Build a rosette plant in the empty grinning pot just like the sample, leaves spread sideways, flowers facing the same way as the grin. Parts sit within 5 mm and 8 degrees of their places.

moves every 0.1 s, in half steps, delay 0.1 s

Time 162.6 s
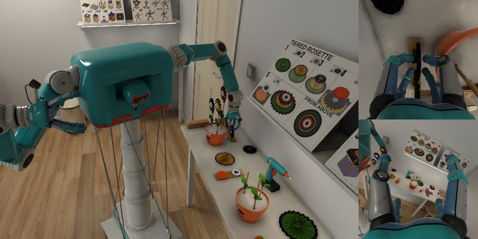C531 R426592415594507534530536412126t500427623i572500623m500572623r428500623e353648430 L584714580501600500449501414028t500521623i521500623m500479623r479500623e557605617

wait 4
L498500499t500495500i495500500m500505500r505500500
L497502498
Lt500495500i495500500m500505500r505500500
Lt500495500i495500500m500505500r505500500
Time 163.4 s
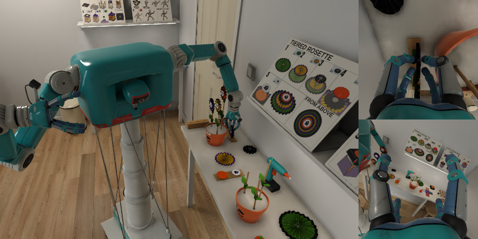C531 R426592415594507534530536412126t500427623i572500623m500572623r428500623e353648430 L584715580501600500449501414021t500517623i518500623m500483623r483500623e557606617

Lt500495500i495500500m500505500r505500500
Lt500495500i495500500m500506500r506500500
Lt500499499i498500499m500503499r503500499
Lt500496497i493500496m500507496r507500496
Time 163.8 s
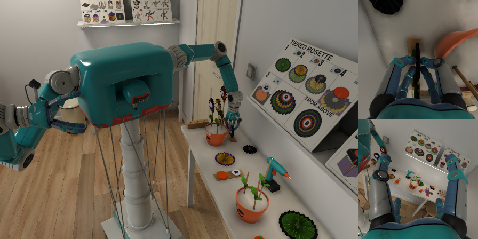C531 R426592415594507534530536412126t500427623i572500623m500572623r428500623e353648430 L584715579501600500449501414014t500513624i515500624m500486624r486500624e557606617

Lt500492495i488500493m500512493r512500493
Lm500512493
Lm500511494
Li490500495
L500494500
